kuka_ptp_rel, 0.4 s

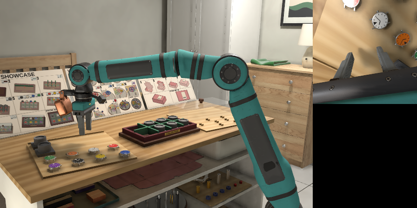R joints -14 19 79 0 82 1, 825 191 83, 0 0 -100, -23 97 0, 53. Base. Camera 47 1175 485, 42 -88 -23, -90 -43 1

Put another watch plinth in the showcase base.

PTP_REL {A1 -3.67, A2 9.17, A3 -14.06, A4 0.25, A5 4.67, A6 5.69}
